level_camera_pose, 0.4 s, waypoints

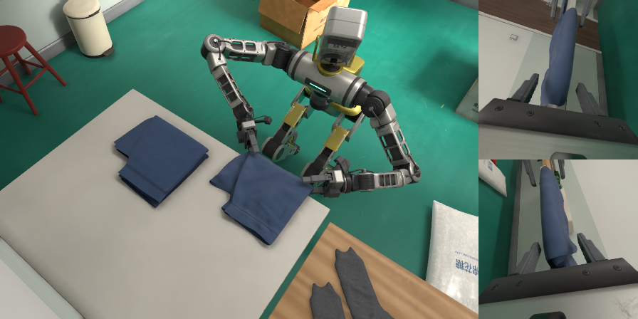R 79 1046 734, 23 5 -97, -4 -100 -6, 72. L 241 1047 614, -100 5 -5, 5 100 6, 74. Base. Camera 1052, 2 82 57, 100 -2 0
R520762434523505403496400494072 L560762404400505495505600506074 B500500500

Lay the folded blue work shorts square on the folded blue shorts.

R519762434523505403496400494072
